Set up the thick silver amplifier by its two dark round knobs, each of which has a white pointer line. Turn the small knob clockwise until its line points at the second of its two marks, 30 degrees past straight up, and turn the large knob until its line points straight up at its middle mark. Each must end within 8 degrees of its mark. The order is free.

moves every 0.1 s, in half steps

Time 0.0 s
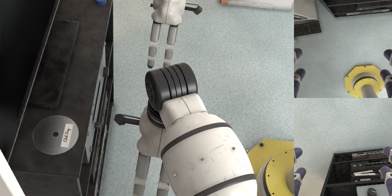C554 R539758501500600500482500402202t529383735i529616735m471616735r471384735e624650580 L526732363500600500518500598202t529617735i529383735m471383735r471617735e576664257

Lt500499500i500501500m500501500r500499500
L501504508498498502500t500488500i500512500m500512500r500488500
L499508520496498506500
L499516536495496514500t500490500i500511500m500511500r500489500
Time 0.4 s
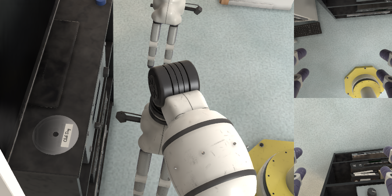C554 R539758501500600500482500402202t530383735i529616735m471616735r471384735e624650580 L526733366497600498516502599185t529605735i529395735m471395735r471605735e575664259

L500526552493494521500t500494500i500511500m500511500r500489500
L498534564492494525500t500495500i500511500m500511500r500489500
L497542570490494527500t500495500i500511500m500511500r500489500
L495548571492494529500t500493500i500511500m500511500r500489500e467492566
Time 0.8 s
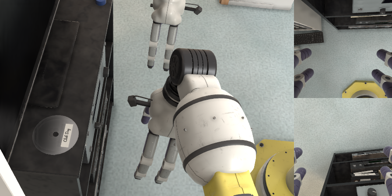C554 R539758501500600500482500402202t530383735i529616735m471616735r471384735e624650579 L525742380479597490509512599164t529598735i529409735m471409735r471592735e569663270

L495548567494496530500t500492500i500511500m500511500r500489500e469494570
L494552563494496530500t500492500i500511500m500511500r500489500e469502570
L490556561494498532500t500491500i500511500m500511500r500489500e469506574
L488560559494500532500t500491500i500511500m500511500r500489500
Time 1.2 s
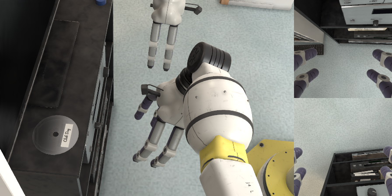C554 R539758501500600500482500402202t529383735i529616735m471616735r471384735e623650579 L522753393457589483501519598138t529586735i529423735m471423735r471577735e561662288

L488558555496502530500t500491500i500511500m500511500r500489500
L486560553496506530500t500491500i500512500m500512500r500488500
L481562549496508532500t500490500i500512500m500512500r500488500
L479562546496508532500t500490500i500512500m500512500r500488500
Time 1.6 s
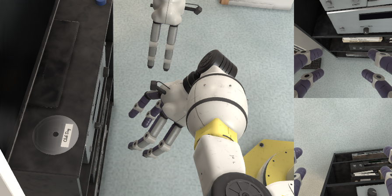C554 R539758501500600500482500402202t530383735i529616735m471616735r471384735e623650579 L517766404438576481499523597111t529574735i529437735m471437735r471563735e556668305

L477560542496510530500t500491500i500512500m500512500r500488500
L475560540498512530500t500489500i500512500m500512500r500488500
L470556534498514530500t500489500i500512500m500512500r500488500e489534549
L470554530498516528500t500488500i500512500m500512500r500488500e493532545
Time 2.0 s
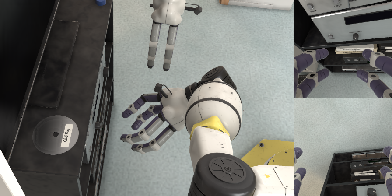C554 R539758501500600500482500402202t529383735i529616735m471616735r471384735e624650580 L510778413421560485501525597082t529560735i529452735m471452735r471548735e553676320

L472550528500518526500t500488500i500513500m500513500r500487500
L474536524502516524500t500488500i500512500m500512500r500488500
L477536518501516518500t500487500i500506500m500506500r500494500
L481528511501514512500t500487500i500504500m500504500r500496500
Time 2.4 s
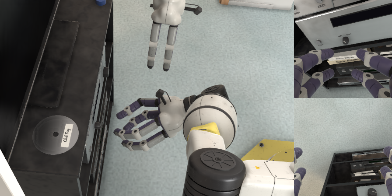C554 R539759502500600500482500402202t529383735i529616735m471616735r471384735e624650579 L504786419412547494507526596053t529543735i529464735m471464735r471536735e552683327

L486514507501510510500t500497499
L492508505500506506500t500494498i500512497m500512497r500487497
Lt500495500i500501500m500501500r500499500
L498500498t500492498i500508497m500508497r500492497
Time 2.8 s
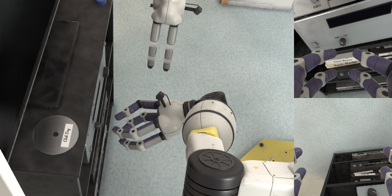C554 R539758501500600500482500402202t530383735i529616735m471616735r471384735e624650580 L503787420410543497509526596039t529536734i529471733m471471733r471528733e552685328

Lt500498501i500495501m500495501r500505501
Lt500501501i500498501m500498501r500502501
L490506499t500501501i500499501m500499501r500501501
L476512500500498500500t500494498i500510497m500510497r500490497
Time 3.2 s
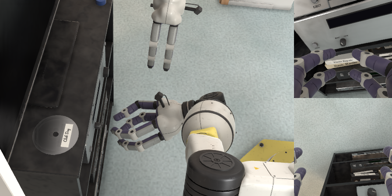C554 R539758501500600500482500402202t529383735i529616735m471616735r471384735e624650580 L501787419410543497509526596039t529534734i529470734m471470734r471530734e552685327

L464516499t500497499i500503499m500503499r500497499
L456516501500498500500t500493498i500508498m500508498r500492498
L454510501t500501501i500494502m500494502r500506502
L458506503
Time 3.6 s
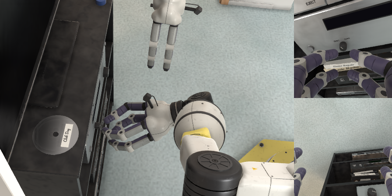C554 R539758501500600500482500402202t530383735i529616735m471616735r471384735e624650580 L491791420410543495507526596030t529529733i529473733m471473733r471526733e552688328

L468500502r500507502
L478498502t500501501
L486498501
hold
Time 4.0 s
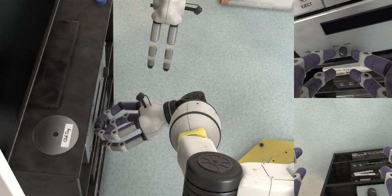C554 R539758501500600500482500402202t529383735i529616735m471616735r471384735e624650580 L487791420410543495507526596036t529531735i529469734m471469734r471531734e552688327

L500500500
hold
Lt500498500r500499500
Lt500488500i500511500m500511500r500489500
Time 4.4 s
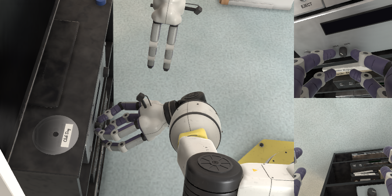C554 R539758501500600500482500402202t529383735i529616735m471616735r471384735e624650580 L487791420410543496508526596035t529530735i529469734m471470734r471530734e552688327

hold
Lt500498500i500502500m500502500r500498500
Lt500492497i500511496m500511496r500488496
Lt500485494i500520492m500520492r500480492
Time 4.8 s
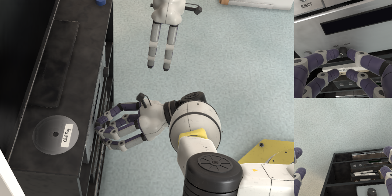C554 R539758501500600500482500402202t529383735i529616735m471616735r471384735e624650580 L487791420410543496508526596016t529520734i529479733m471482732r471517732e552688327

Lt500481493i500525490m500525490r500475490
Lt500488495i500516494m500508497r500492497
Lt500493497i500510497m500500501r500500501
L500500498496500500500t500494498i500508498m500498501r500501501
L500500498488500501500t500494498m500498501r500502501e500488524
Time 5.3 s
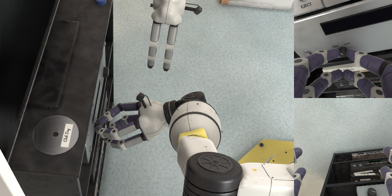C554 R539758501500600500482500402202t529383735i529616735m471616735r471384735e624650580 L487791420410543495508527596015t530520734i529479734m471488731r471511731e552687327

L500498498480498501500r500501500
L500498498470498502500m500501500
L498498496466498500500t500495498i500506497m500498500r500502500
L498498496464498501500t500494498i500507498m500499500r500501500
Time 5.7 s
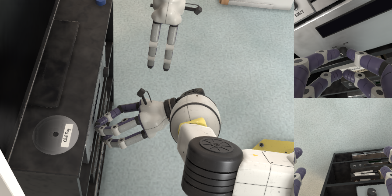C554 R539758501500600500482500402202t529383735i529616735m471616735r471384735e624650579 L487790419409540487508546588016t530520734i529479734m471487731r471513731e552684337

L500498496464498503500t500493498m500500499r500499500
L500498496464498503500t500491497i500511497m500504499r500496499
L498498496464498503500t500490496i500513495m500505498r500494498
L498496498466498502500t500489496i500513495m500505498r500495498
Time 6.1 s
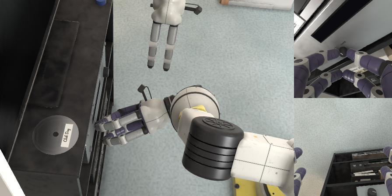C554 R539758501500600500482500402202t529383735i529616735m471616735r471384735e624650580 L487789418408533477506569572015t530520734i529480734m471488731r471511731e554683350

L500496498466498502500t500491496i500512495m500503499r500497498
L500496498466498502500i500511496m500502499r500498499
L500496498466498502500t500492497i500510497m500501500r500499500
L500496498466498502500t500491496i500510496m500502499r500498499
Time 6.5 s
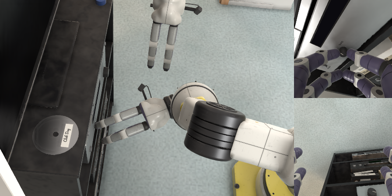C554 R539758501500600500482500402202t529383735i529616735m471616735r471384735e624650580 L487788417408523469504586551015t530521734i529480734m471488730r471511731e556684361

L500496498466498502500t500490496i500512495m500503499r500496498
L500496498468500502500
L500496498476500502500t500489496m500504498
L500498498484498501500i500513495m500505498r500496498
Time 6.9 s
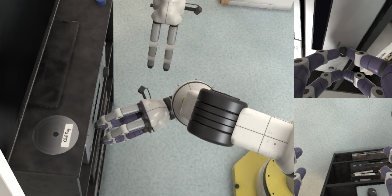C554 R539758501500600500482500402202t530383735i529616735m471616735r471384735e624650580 L487787416407513465503595530015t530521734i529480733m471488730r471511730e559685370

L500498500492498501500r500495498
hold
L500498500500500500500
hold
Rt500501500i500499500m500499500r500501500
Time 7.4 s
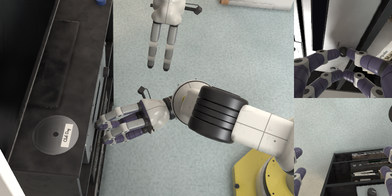C554 R539758501500600500482500402202t529383735i529616735m471616735r471384735e624650580 L487787416407512464502597525015t530521734i529480733m471489730r471511730e560685372

R500502500496500502500t500512500i500488500m500488500r500512500 L500500498t500495498i500506498m500502499r500498499
R498504502492498507500 L502500498t500501500i500499500m500499500r500501500
R494508506487496511500t500510499i500489499m500489499r500510499 L510500499t500502500i500498500m500498500r500502500
R492510507479496514500t500506499i500490499m500490499r500510499 L522500498t500504500i500496500m500496500r500504500
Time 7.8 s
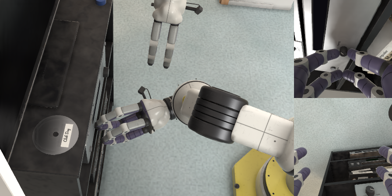C554 R538759502497600496484496401184t530395735i529605735m471605735r471395735e627652584 L487787416407512464502597526018t530522735i529479734m471488730r471512731e560685372

R494514504473496518500t500505500i500489500m500489500r500511500 L540500493t500511500i500488501m500486502r500515502
R492516505469496522500t500506500i500488500m500488500r500512500 L559498486t500522500i500476501m500472503r500529503
R490516501469496522500t500508500i500487500m500487500r500512500 L572498475t500523500i500476500m500469503r500532503
R488518501469496522500t500508500i500488500m500488500r500512500 L580498462i500483500m500477502
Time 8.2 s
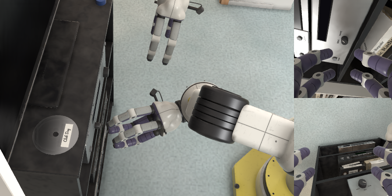C554 R535762501482595476490474404158t529405734i529588734m471588734r471411734e638662598 L499786413407513465503596526061t530544735i529458734m471462733r471538734e559683371

R490520497468496524500t500508500i500488500m500488500r500512500 L571498459r500511501
R490520497468498524500t500508500i500488500m500487500r500512500e562562558 L550498468m500495501r500505501
R487522493468498524500t500509500i500488500m500488500r500512500e558560550 L529500478
R487520489468498526500t500510500i500488500m500488500r500512500 L509500491
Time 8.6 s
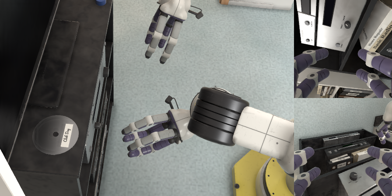C554 R532765500469585458497455411135t529414734i529575734m471574734r471424734e649674609 L511785406407512466503596526074t530550735i529450734m471451734r471549735e559682368

R489528489470500524500t500510500i500488500m500488500r500512500
R485522487468500526500t500510500i500488500m500488500r500512500
R485522481468502526500t500510500i500488500m500488500r500512500
R481530479468504526500t500511500i500488500m500488500r500512500
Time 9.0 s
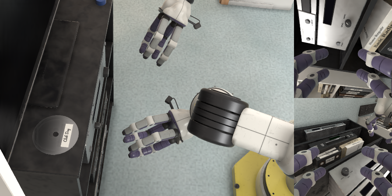C554 R528771495454565440509436424104t529429734i529558734m471558734r471441734e658689615 L511785405407512464502597526074t530550735i529450734m471450735r471550735e559683368

R478530477470506526500t500512500i500488500m500488500r500512500 L502502500
R478528473470508526500t500512500i500488500m500488500r500512500e520588503
R474532466472512526500t500512500i500489500m500490500r500511500e508584493
R467532462474516526500t500512500i500495500m500495500r500505500e495580484
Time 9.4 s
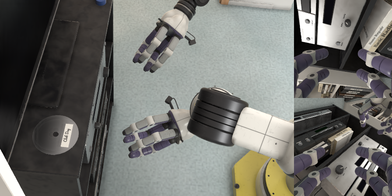C554 R522776488441543431519425437073t529445734i529543734m471543734r471456734e660706615 L512785405407512464502597526074t530550735i529450734m471450735r471550735e559683369

R471530460479518519500t500512500i500497500m500497500r500504500e475544480
R476520478489518513500t500506500i500499500m500499500r500501500e459482481
R483510481495516508500t500505499i500488498m500489498r500512498e450454479
R483508483497516508500t500505500i500499500m500499500r500501500e448452476
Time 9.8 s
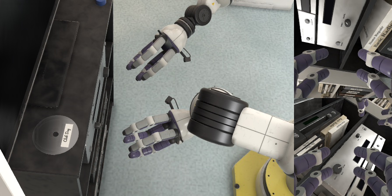C554 R516779482429528435521420443057t529456734i529538734m471539734r471461734e653709611 L512786405407512464502597526074t530550735i529450734m471450735r471550735e559683369

R481514481498516506500t500508499i500491498m500491498r500509498e444460470
R472514476500522504500t500502501i500505501m500505501r500495501e425450455
R466514470504530502500e403436437
R462512473510534499500e399432425
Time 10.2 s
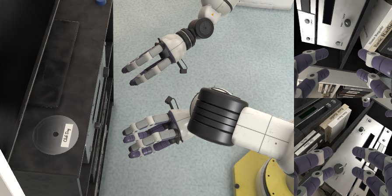C554 R510781478420524444517420442050t529461734i529536734m471536734r471464734e639701602 L512786405408511464502597526074t530550735i529450734m471450735r471550735e559684369

R467512482514534497500e413450426
R473506486516530497500e434472438
R475508486516526495500e442480442
R471506488512522495500
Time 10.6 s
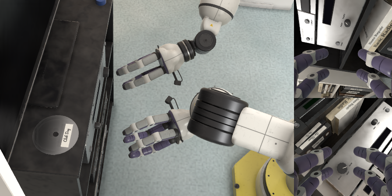C554 R503784475410529467501426432054t529460735i529540734m471540734r471460734e624695590 L512786405408512464502597526074t530550735i529450734m471450735r471550735e559684369

R465500490510516495500
R462502497
R462502501e483490479
R470500502
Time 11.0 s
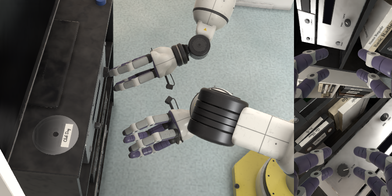C554 R495784474409532475495429430054t529460735i529540734m471540734r471460734e617693583 L512786405408512464502597526074t530550735i529450734m471450735r471550735e559684369

R478498502
R486498501
hold
hold
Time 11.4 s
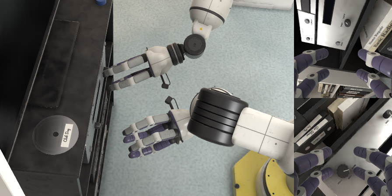C554 R491784475409532475494429430054t529460735i529540734m471540734r471460734e617693582 L512786405407512464502597526074t530550735i529450734m471450735r471550735e559683369

hold
Rt500504500i500497500m500497500r500503500
R500502498t500512500i500489500m500488500r500512500
Rt500503500i500499500m500499500r500501500
Rt500507497i500490497m500490497r500510497
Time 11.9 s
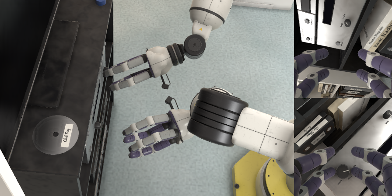C554 R491784474409532475494429430040t529468735i529533735m471533735r471467735e616693581 L512786405407512464502597526074t530550735i529450734m471450735r471550735e559683369

Rt500504500i500495500m500495500r500505500
Ri500497501m500497501r500503501
R500500498492500501500t500501501i500499501m500503501r500496501
R498500498484500501500t500505498i500491497m500490497r500510497
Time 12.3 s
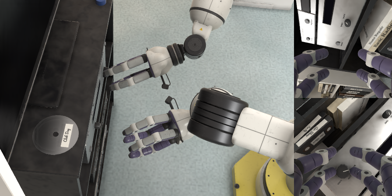C554 R491784474409531474494428431032t529472735i529530734m471531734r471468735e617694582 L512786405407512464502597526074t530550735i529450734m471450735r471550735e559683369

R500500498476500502500t500500499i500499500m500497500r500504500e522546523
R500496500468500504500t500499501i500501501
R500496500464500505500e534572528
R498498500464498505500
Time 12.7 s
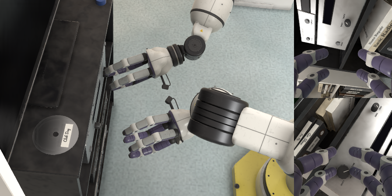C554 R491784473408524469494414449030t529472735i529528734m471530735r471470735e622705587 L512786405407512464502597526074t530550735i529450734m471450735r471550735e559683369

R498496498464498506500
R500496500462498505500m500498500r500503499e537580517
R500496500462498505500
R498496502464500506500m500497500r500504499
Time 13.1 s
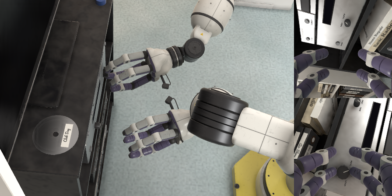C554 R491782473408515465496405470030t529472735i529528734m471530735r471470735e630721590 L512786405407512464502597526074t530550735i529450734m471450735r471550735e559683369

R498498502464500506500e532572504
R498496502464500506500
R498496502464500505500m500496499r500504499
R498498502464500505500r500505499e526560492
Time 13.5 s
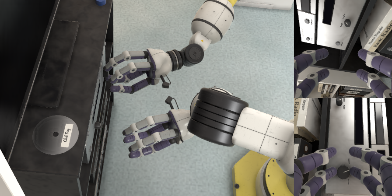C554 R491781472407501462499400500030t529472735i529528734m471530735r471470735e636735590 L512786405407512464502597526074t530550735i529450734m471450735r471550735e559683369

R498498504464500505500
R498498504468500504500
R498498502476500504500r500505498
R500500502484500503500m500495498
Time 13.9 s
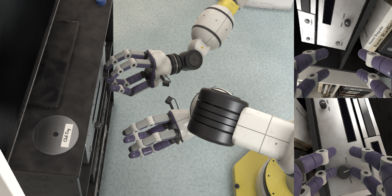C554 R491779473408491463501403522030t529472735i529528734m471530735r471471735e640745588 L512786405407512464502597526074t530550735i529450734m471450735r471550735e559683369

R500500502492500503500
R498500502m500494498
Rm500494498
hold
